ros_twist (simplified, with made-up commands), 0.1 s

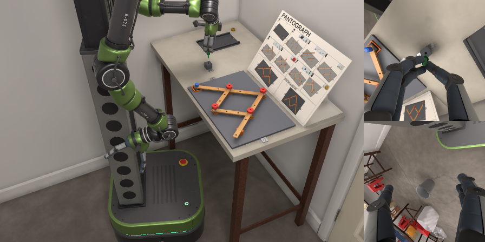R -82 -238 718, -52 -11 -85, 85 -6 -52, 126, tips 0 -75 146, 12 74 147, -12 74 147. L 300 235 901, -8 -5 -100, 41 91 -8, 0, tips 0 9 145, 12 -8 147, -12 -2 145. Base. Camera 127 -1245 1869, 1 73 -69, 100 -6 -4

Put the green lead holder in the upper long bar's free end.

right_twist: {linear: {x: 0.000, y: 0.000, z: 0.000}, angular: {x: 0.00, y: 0.00, z: 0.00}}
right_gripper: {position: 0.126}
right_thumb: {thumb_x: 0.000, thumb_y: 0.000, thumb_z: 0.000}
right_index: {index_x: 0.000, index_y: 0.000, index_z: 0.000}
right_middle: {middle_x: 0.000, middle_y: 0.000, middle_z: 0.000}
left_twist: {linear: {x: 0.021, y: -0.185, z: 0.053}, angular: {x: 0.00, y: 0.00, z: -0.33}}
left_gripper: {position: 0.000}
left_thumb: {thumb_x: 0.000, thumb_y: 0.000, thumb_z: 0.000}
left_index: {index_x: 0.000, index_y: 0.000, index_z: 0.000}
left_middle: {middle_x: 0.000, middle_y: 0.000, middle_z: 0.000}
cmd_vel: {linear: {x: 0.000, y: 0.000}, angular: {z: 0.00}}
